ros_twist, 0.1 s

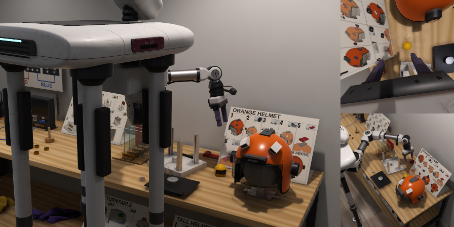R 775 -34 238, 4 -24 -97, -99 -16 0, 72. Base. Camera -840 -854 752, 80 55 -26, 57 -82 2

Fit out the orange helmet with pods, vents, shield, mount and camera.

twist: {linear: {x: 0.022, y: 0.030, z: -0.032}, angular: {x: 0.00, y: 0.00, z: 0.00}}
gripper: {position: 0.072}
cmd_vel: {linear: {x: 0.000, y: 0.000}, angular: {z: 0.00}}
